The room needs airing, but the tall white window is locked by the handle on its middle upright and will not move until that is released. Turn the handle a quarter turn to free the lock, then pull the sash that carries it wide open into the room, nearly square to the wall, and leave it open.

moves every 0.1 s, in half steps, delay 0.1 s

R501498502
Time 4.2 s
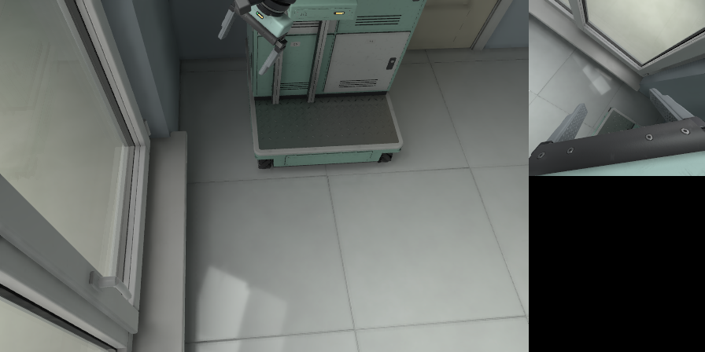C559 R495668425458590490425471559110e545548478

R501504502e500504500
R501516502e500516500
R501532502e502534499
R500546500e507544493
R500556500e515550480
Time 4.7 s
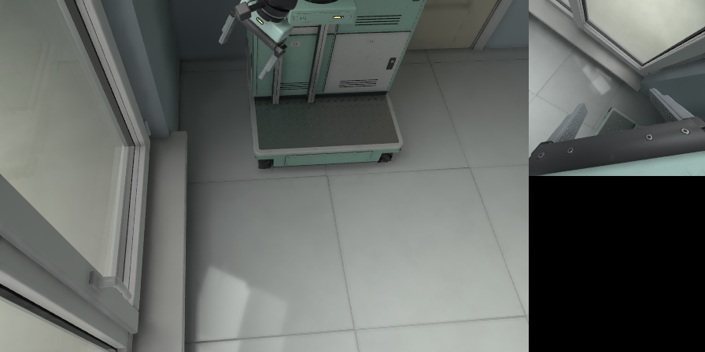C559 R495673426458590491425471559110e545552477

R500552500e513548484
R501544502e502544499
R501538502e496542505
R501542502e500542500
R502540499e500542500
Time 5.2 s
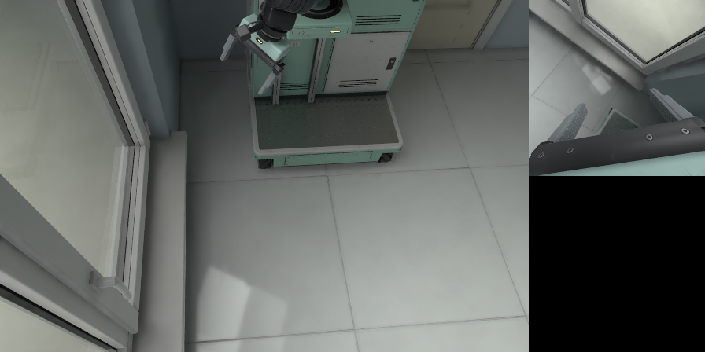C559 R494684426458590491425471559110e547564475

R500536500e492542510
R500524500e480534527
Re485516520
hold
hold
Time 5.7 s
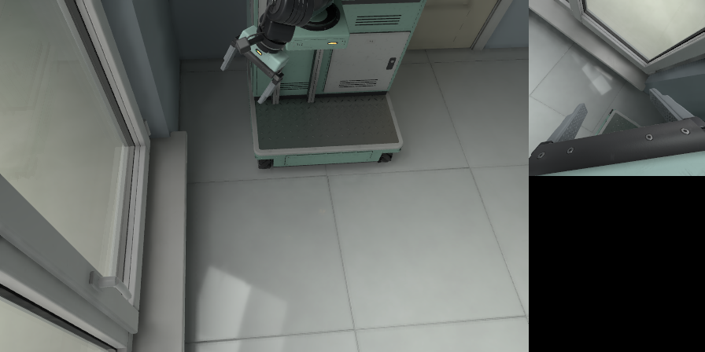C559 R494692425458590490425471559110e544573478

hold
hold
R494498487497502507495
R487498470493504515489
R478500454488504521500
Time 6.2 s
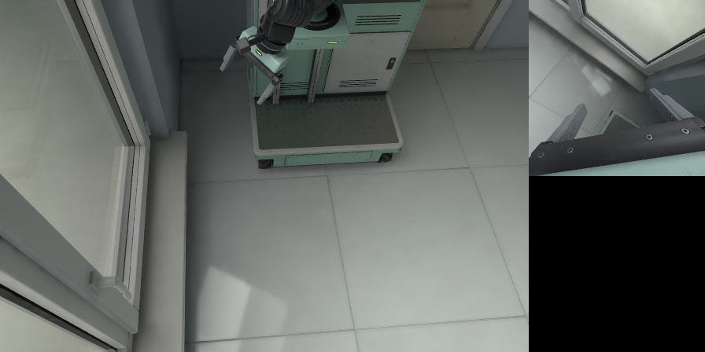C559 R494692424455589490426469560110e546573476

R472502442484506526484
R465504429482508530500
R462504421482508530494
R459508417481508528500
R456512413480508527495
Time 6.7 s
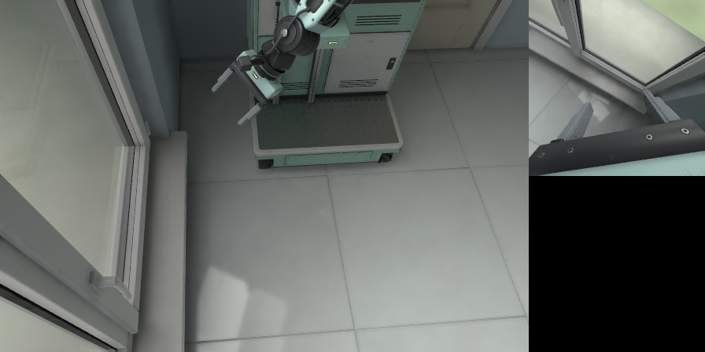C559 R485693407435574482438462569088e573587450

R453516408478508525500e577642390
R451518402478508520494e549640400
R451522402480506517500e520626413
R452526404480504514495e499610425
R450530403480504509500e480598433
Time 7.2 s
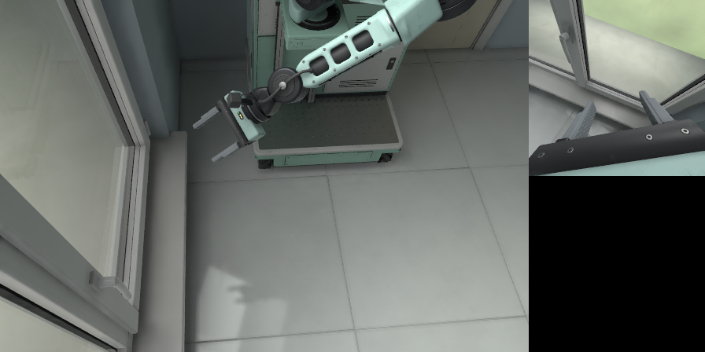C559 R473698383422557476450465579072e589619424

R451532405480502507494e468586440
R451536405482500503500e455572446
R452538407484498501495
R451540405484498499500
R452542407485496496494
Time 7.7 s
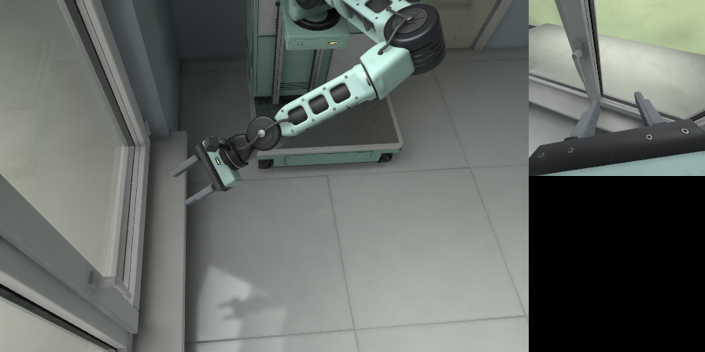C559 R460708358419550468452475584061e579639409

R451542410485492493500
R451546410484490491494
R453546408485488489500
R454548410486488488495
R456542416489486488500
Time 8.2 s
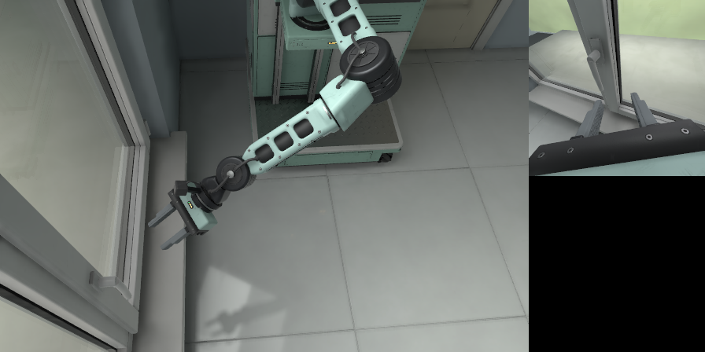C559 R448721335426551457445489583044e560651400

R462538429492486489494
R471528445493488490500
R477520457493492493500
R486510473495494496500
hold
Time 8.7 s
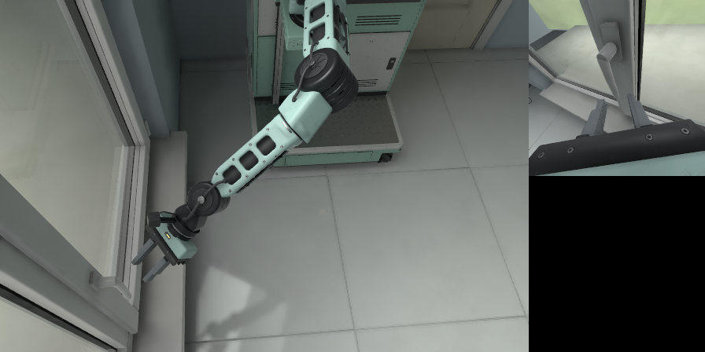C559 R440730320434554448437499578038e538657397

R499496498499498498500
hold
hold
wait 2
R503494500
hold
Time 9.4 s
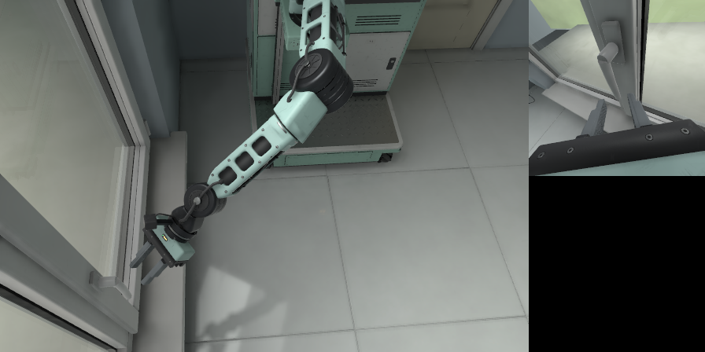C559 R439730319436555446436500577038e536658398

R503494500
hold
R501496502
hold
R499500498
R486512488498500504500
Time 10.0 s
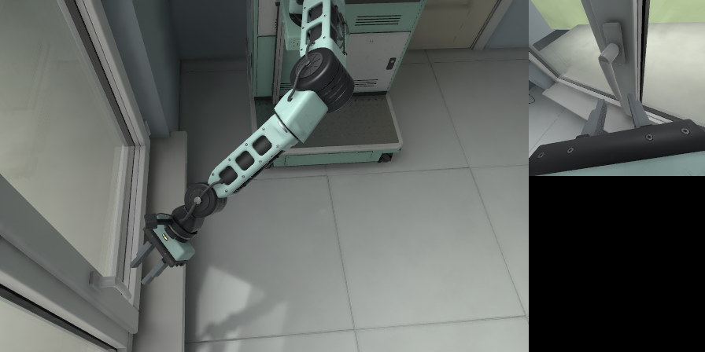C559 R440730319436555446436500577038e536657398

R472526473496500505500
R459538463496500505500
R454538459495500503500
R459534465497500502500
R469522473498500501462
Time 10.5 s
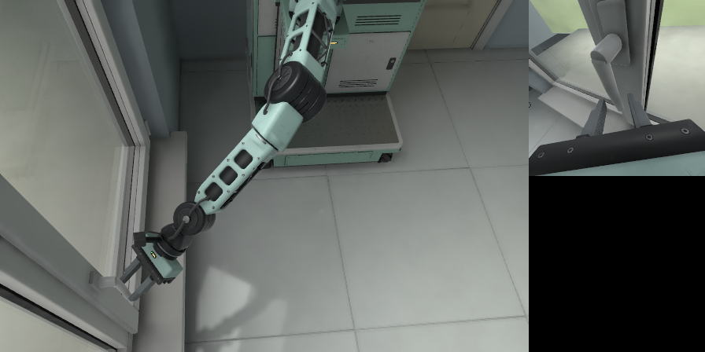C559 R431738311434551445436500577038e523668399

R480512482
R489504491
R496500498
hold
hold
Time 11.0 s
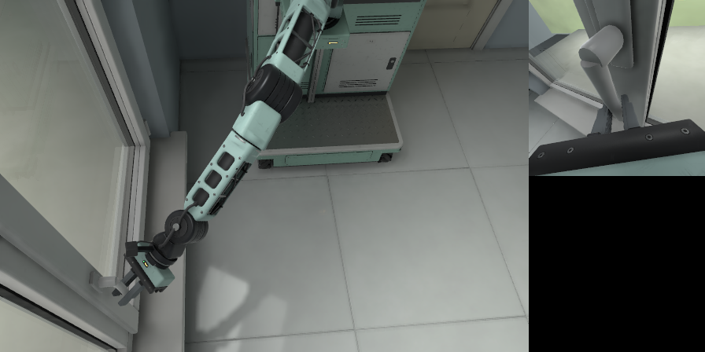C559 R427741308433551445437500577017e512674402

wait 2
R494500509508502504500
R492500520520502508500
R489498537531504513500
R488494552539506517500
R486490564543508519500
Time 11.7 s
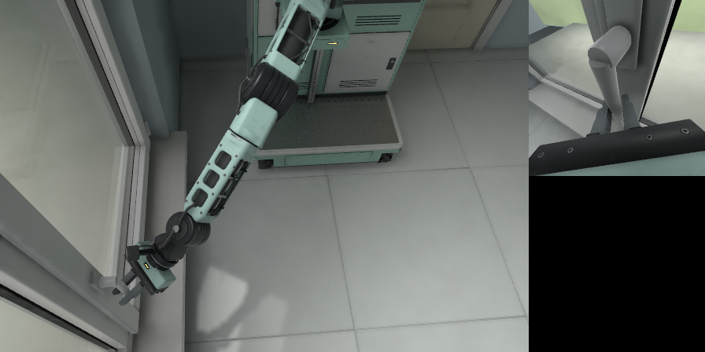C559 R428741309431553450437491577018e510672403

R484484565543506519500
R485478562541506520500
R482472559541506520500
R483468553542504522500
R484464550540502523500
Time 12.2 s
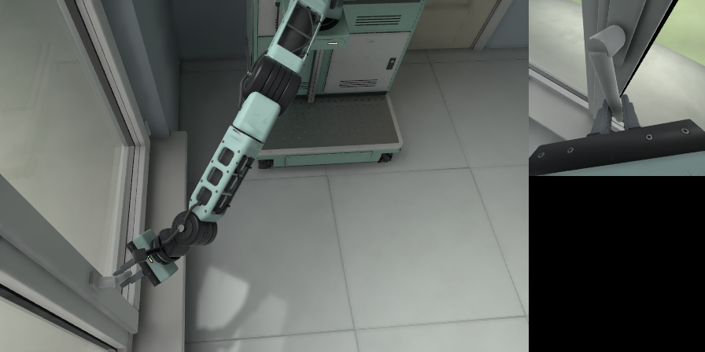C559 R426739320422556471443456569018e511667402

R483460546540500523500
R482456544540500523500
R483452541540498523500
R482450537540498523500
R481446533539496521500
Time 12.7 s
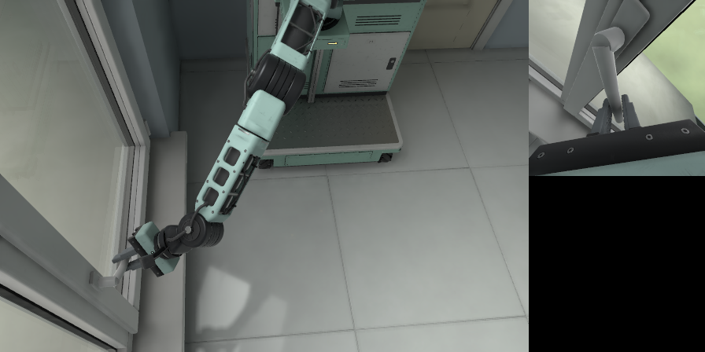C559 R426734327415551486449429549018e513665401

R481444528538496522500
R480440524538494522500
R480438521540492523500
R480434517540490523500
R481434511537490521500
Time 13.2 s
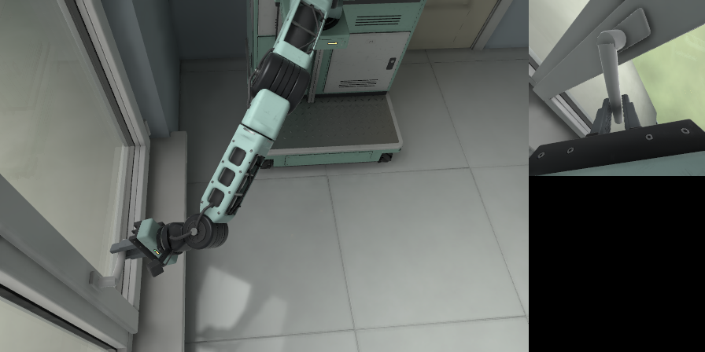C559 R426727331410544496456412520019e515663401

R480436507533490519500
R480438502527490518500
R480446499518492515500
hold
hold
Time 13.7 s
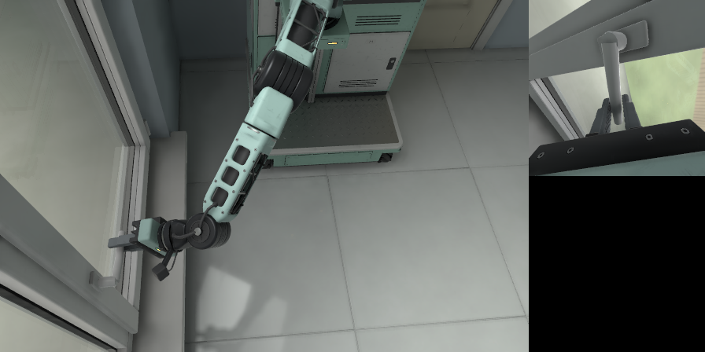C559 R426722333408539500461408498020e516661401

hold
R481454497
R482448495
R482444495
R485444496
R484448494
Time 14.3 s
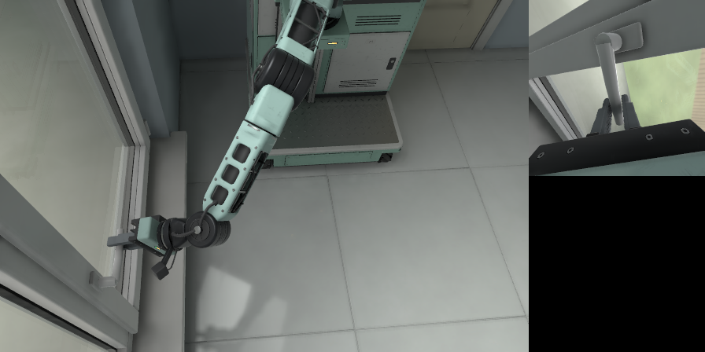C559 R426720333408538500462408498018e517660401

hold
hold
R502464499500496510500
R519468503501498512500
R540476509502500513500
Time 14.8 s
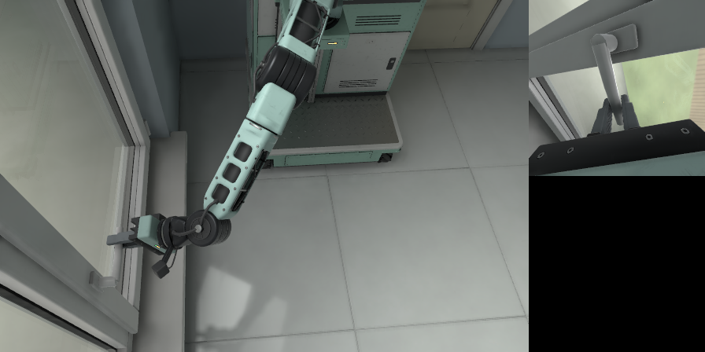C559 R426718333407537499463407497017e518658401

R558482513503500515500
R576486518504502517500
R590490525504502517500
R602492531505502518500
R607494538504502519500
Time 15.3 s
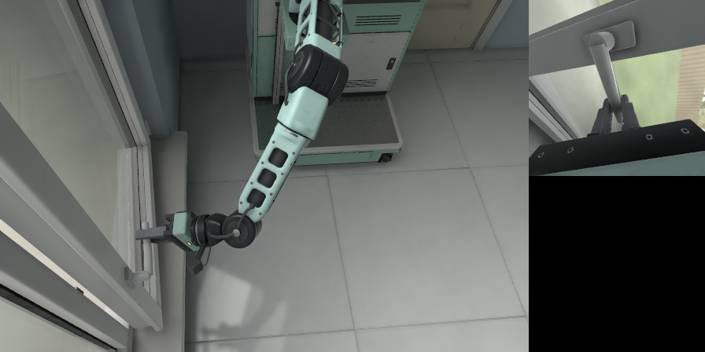C559 R443718337403525500475403496017e533655398

R607494542501500519500
R604494547500498517500
R600494549500498517500
R598494553498500518500
R597494559495498518500
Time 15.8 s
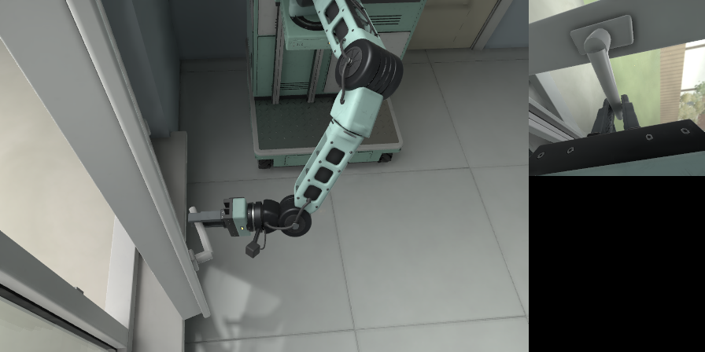C559 R469717348401510498490401497017e558651400

R595494563494496516500
R594494568494494516500
R590494569493494515500
R586492574491494516500
R583492576490494514500
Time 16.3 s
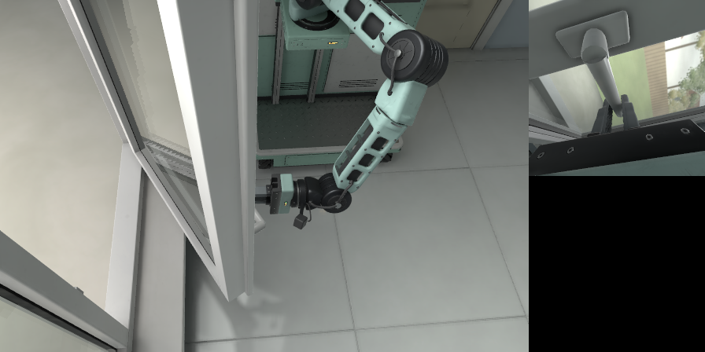C559 R493717364400497493503400504017e582651407

R581492580489492515500
R574492582489492515500
R572492586488490514500
R570492590489490512500
R565492593486488512500
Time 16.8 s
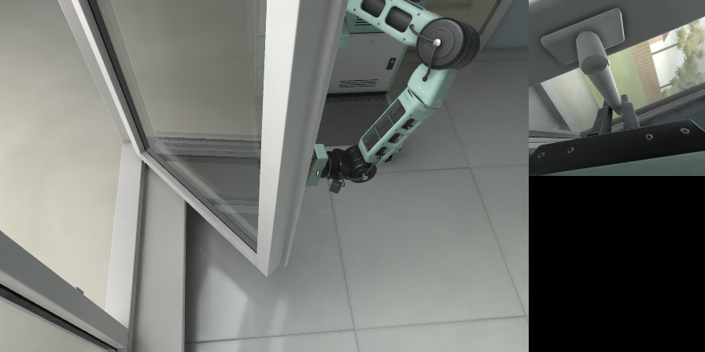C559 R513716384402485484512402516017e603652420

R561490594486488512500
R556488598485488510500
R553488600485488510500e563520580
R548488600485488510500e558528584
R544486601485486510500e553518583
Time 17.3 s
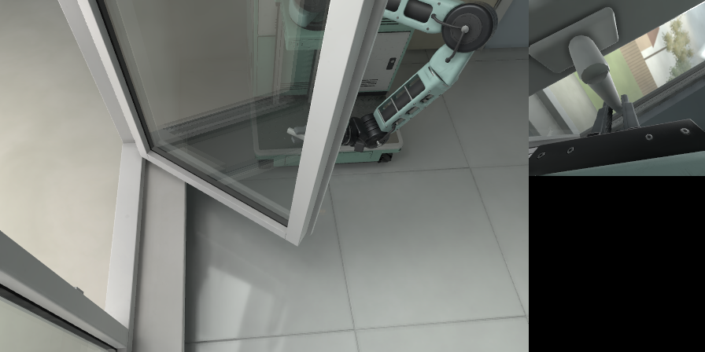C559 R529716409406476474515406530017e621655439

R538486603484484509500e546518583
R536486607482484510500e543524589
R531484608481484508500e538524593
R526484607483484507500e533522596
R518484599483484507500
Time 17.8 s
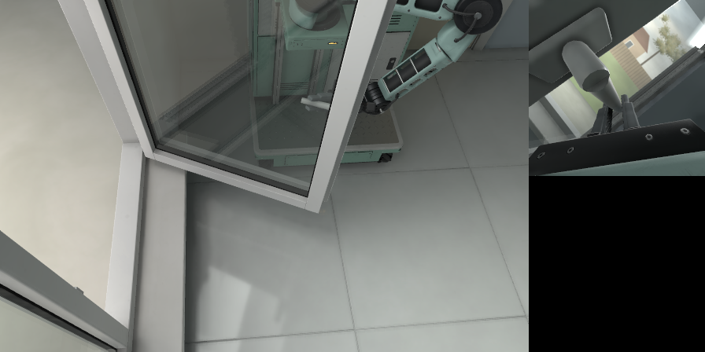C559 R539716435412469464512411545017e633660462

R514484590485486506500
R509484579487488506500
R505482567489490505500
R503482557489492505500
R500482549491494504500
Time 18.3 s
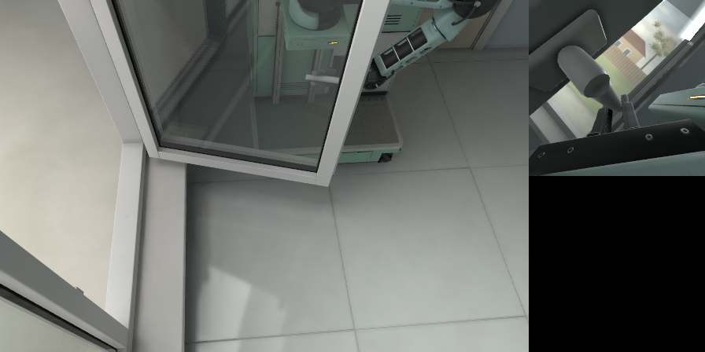C559 R542716456417465456507417555017e638665483

R499482537492496506500
R498482526493498505500
R496484512
R496484505498500504500
hold
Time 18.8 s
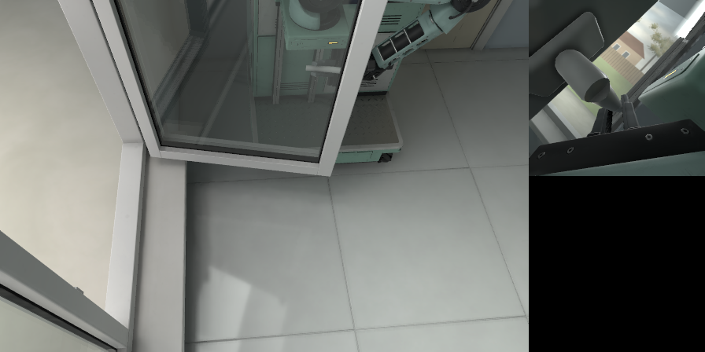C559 R543715463419463455505419558017e638667491

hold
R498494501498502504523
hold
hold
hold
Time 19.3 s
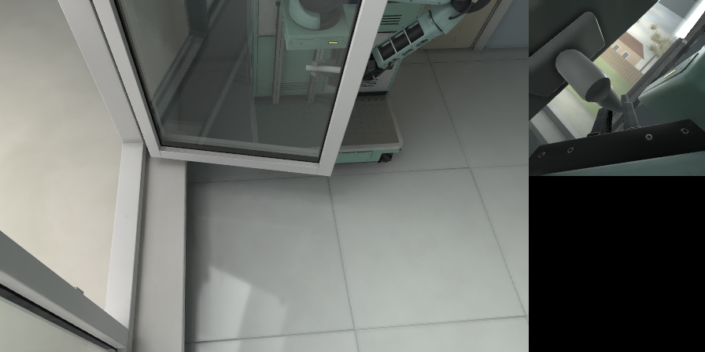C559 R543715463419462455505419558017e638667491

hold
hold
R508508504
R521518512
R535534522
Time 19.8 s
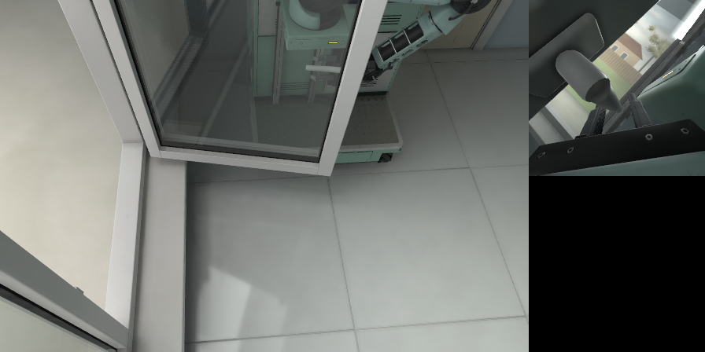C559 R544715463419461456507419559040e638667490

R549550529e499522523
R557562526e498532526
R557570522e498542514
R549568514e497544510
R537552508e495540503
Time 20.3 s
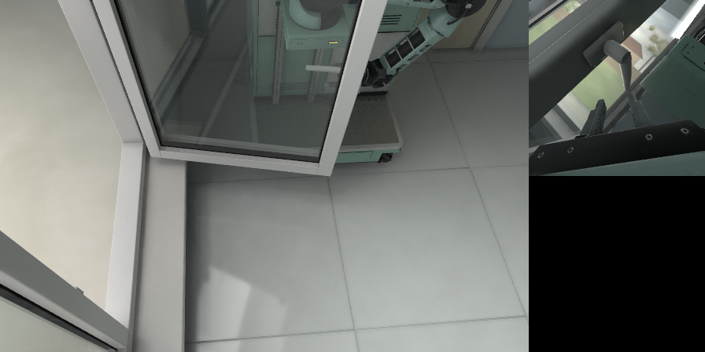C559 R557730469419461456507419559040e638674495

R521532502
R510516500
hold
hold
hold
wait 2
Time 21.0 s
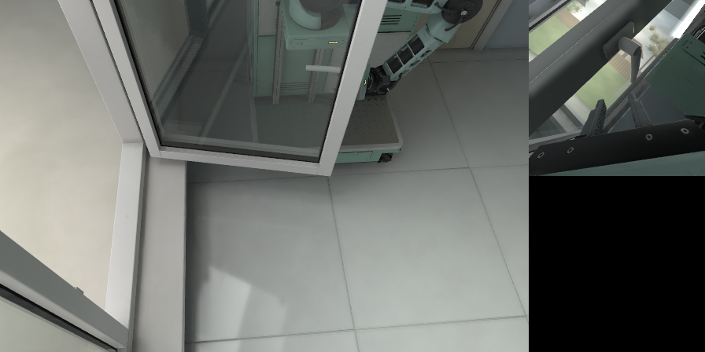C559 R561736470419461456507419559040e637679495

R497500500
hold
R498500501
hold
hold
hold
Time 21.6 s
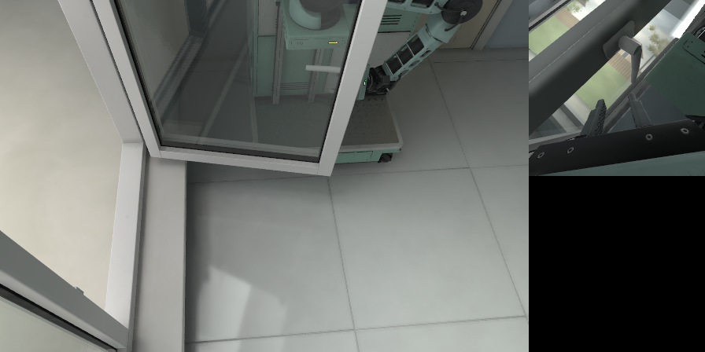C559 R560736470419461456507419559040e637679495

hold
hold
hold
hold
hold
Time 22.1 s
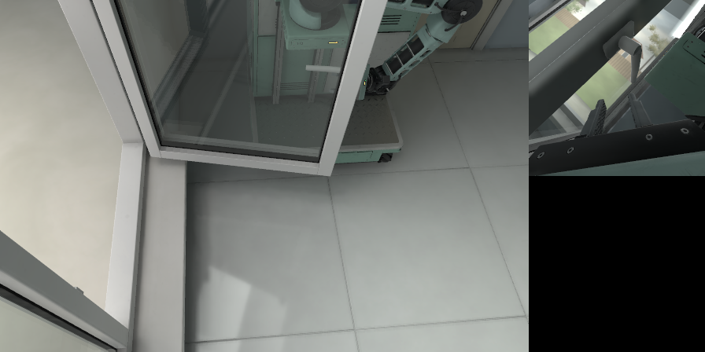C559 R560736470419461456507419559040e637679495

done
